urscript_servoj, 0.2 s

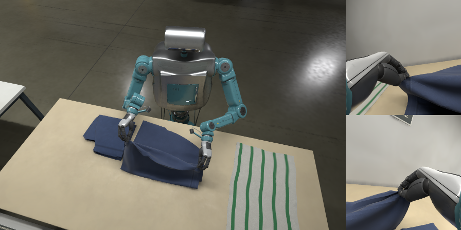R joints 17 24 -6 144 -11 -88 61, 496 -299 1049, 67 8 -74, 60 -65 47, 0, tips 14 46 122, 22 55 125, 3 54 124. L joints 41 26 -50 109 -14 -60 87, 602 83 951, 57 -37 -73, -82 -30 -49, 0, tips 13 -53 119, 21 -48 123, 3 -59 126. Torso joints 296. Base. Camera 1015 -61 1951, -60 0 -80, -1 100 1
servoj([0.3049, 0.4117, -0.0997, 2.5075, -0.1976, -1.5316, 1.0652]) # right
rq_move(255) # right
set_thumb([0.014, 0.046, 0.122]) # right
set_index([0.022, 0.055, 0.125]) # right
set_middle([0.003, 0.054, 0.124]) # right
servoj([0.7202, 0.4569, -0.8798, 1.8955, -0.2367, -1.0436, 1.5152]) # left
rq_move(255) # left
set_thumb([0.013, -0.053, 0.119]) # left
set_index([0.021, -0.048, 0.123]) # left
set_middle([0.003, -0.059, 0.126]) # left
set_torso([0.296])
set_base([0.000, 0.000, 0.0000])

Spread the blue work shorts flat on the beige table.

servoj([0.2917, 0.4132, -0.1010, 2.5059, -0.2024, -1.5202, 1.0715]) # right
set_thumb([0.018, 0.069, 0.110]) # right
set_index([0.020, 0.035, 0.115]) # right
set_middle([0.005, 0.045, 0.120]) # right
servoj([0.7150, 0.4592, -0.8831, 1.8865, -0.2432, -1.0325, 1.5232]) # left
set_thumb([0.018, -0.069, 0.110]) # left
set_index([0.020, -0.036, 0.116]) # left
set_middle([0.004, -0.046, 0.120]) # left
set_torso([0.299])
